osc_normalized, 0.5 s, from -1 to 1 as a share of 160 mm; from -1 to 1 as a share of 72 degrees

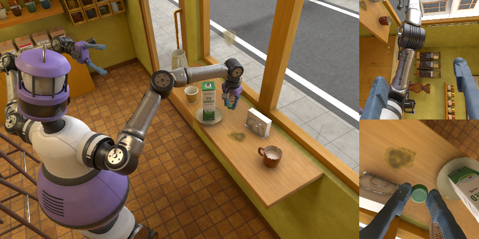R 579 -513 182, 0 0 -100, 36 93 0, 25. L 349 -24 485, -3 -98 -17, 18 -18 97, 100. Camera -317 -719 1013, 62 34 -71, 41 -91 -9

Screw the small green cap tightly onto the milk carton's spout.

[0.087, 0.208, 0.361, -0.003, -0.002, 0.588, 0.61, 0.000, 0.000, 0.000, 0.000, 0.000, 0.000, -1.00]
